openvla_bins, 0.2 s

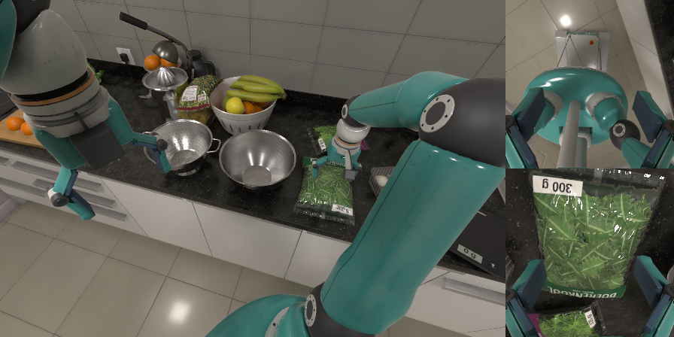R 239 22 696, 0 64 77, -100 -7 6, 96. L -170 27 319, 0 64 77, 73 -53 44, 96. Camera 1510, 0 -64 -77

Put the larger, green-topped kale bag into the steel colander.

129 129 132 128 129 130 255 128 128 128 128 128 128 255
